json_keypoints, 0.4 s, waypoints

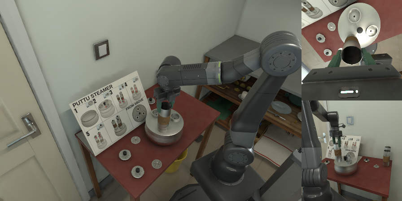R 365 183 257, 0 0 -100, 0 -100 0, 57. Base. Camera -190 590 916, 64 -38 -67, -47 -88 4
{"arm": {"points": [365.0, 182.7, 376.7, 365.4, 221.1, 256.7, 365.3, 143.9, 256.8]}, "base": [0.0, 0.0, 0.000]}

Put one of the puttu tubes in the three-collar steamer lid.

{"arm": {"points": [365.2, 183.2, 376.7, 365.5, 228.8, 256.6, 365.3, 136.7, 256.9]}, "base": [-0.3, -1.0, 0.000]}
